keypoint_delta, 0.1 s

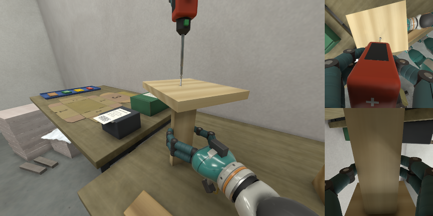R 61 192 284, -40 1 91, -91 0 -40, 63, tips 0 -41 145, 12 38 146, -12 38 147. L 41 -118 283, 3 100 4, 16 3 -99, 35, tips 0 24 144, 12 -27 146, -12 -27 146. Base. Head 36 22. Camera 1068, 0 38 93, 100 0 0

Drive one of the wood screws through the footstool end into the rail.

R500500500486500494514500506t500551478i500456485m500457485 L499505500498500515502501485t500456473i500538483m500540482 B500500500
